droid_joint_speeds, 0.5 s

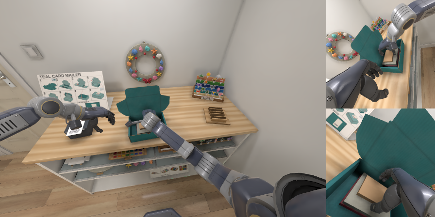R joints 0 41 -45 79 -6 -70 44, 609 15 881, 24 1 -97, 97 6 24, 74, tips 15 1 124, 24 90 125, 7 90 125, -10 41 65, -22 40 58. L joints 64 100 -96 97 114 -45 -23, 508 207 995, 4 -4 -100, -66 75 -5, 44, tips 15 -17 124, 21 -76 125, 4 -76 125, -12 -77 122, -28 -79 109. Torso joints 562. Base. Camera 117 -11 1430, 73 -11 -67, -15 -99 0

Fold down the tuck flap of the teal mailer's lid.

[0.03, 0.02, 0.05, 0.23, 0.10, -0.28, -0.10, 0.25, 0.000, 0.000, 0.000, 0.000, 0.000, 0.000, 0.000, 0.000, 0.000, 0.000, -0.001, 0.002, 0.001, -0.003, 0.004, 0.00, 0.00, 0.00, 0.00, 0.00, 0.00, 0.00, 0.53, 0.000, 0.000, 0.000, 0.000, 0.000, 0.000, 0.000, 0.000, 0.000, 0.000, 0.000, 0.000, 0.000, 0.000, 0.000, 0.000, 0.000, 0.000, 0.000]
